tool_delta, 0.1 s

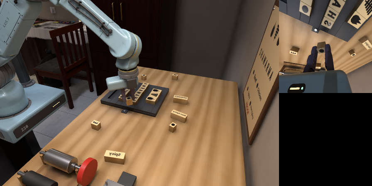R -34 366 552, 6 100 2, 96 -6 28, 21. Base. Camera 449, -1 54 84, 100 1 0

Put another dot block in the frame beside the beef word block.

R558516501495497531490 B500500500
